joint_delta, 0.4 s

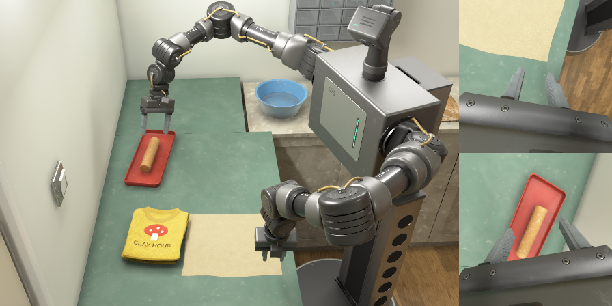R joints 108 59 -121 87 -55 15 20, 585 -457 160, 26 23 -94, 94 16 30, 78. L joints 106 30 -126 123 -48 3 65, 418 175 107, -8 -19 -98, -93 38 0, 37. Torso joints 772. Base. Camera 877 1001 1233, -29 -72 -63, -93 37 0

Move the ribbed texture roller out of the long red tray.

R412455535359465499759497 L500500500501500500500500 B500500500
